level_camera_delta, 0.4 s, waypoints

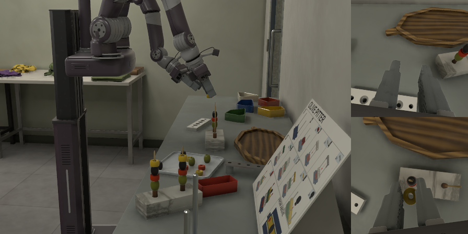R 135 290 1578, 46 88 11, 22 0 -98, 21. L 93 297 1774, 74 57 -34, -42 1 -91, 28. Base. Camera 1347, 0 24 97, 100 0 0

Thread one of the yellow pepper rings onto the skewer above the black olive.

R513504503500500500499 L500500500 B500500500
